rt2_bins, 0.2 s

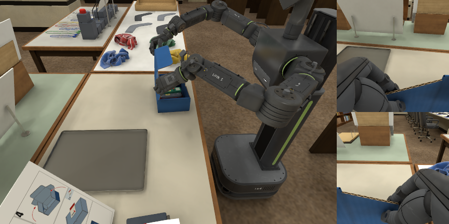R 653 -199 187, 21 60 -77, 94 -33 -1, 2, tips 13 31 105, 18 44 106, 3 47 106, -11 45 103, -23 47 92. L 630 137 187, 28 -57 -77, -89 -45 1, 4, tips 13 -28 105, 18 -44 106, 3 -45 106, -11 -46 103, -23 -47 92. Base. Camera 627 838 642, -4 -76 -65, -100 4 1

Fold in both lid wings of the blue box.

0 123 129 128 129 127 97 255 128 136 124 127 124 126 128 129 128 128 127 127 128 126 128 123 127 128 128 128 162 255 128 125 127 127 130 127 128 128 128 128 130 128 128 132 128 128 128 128
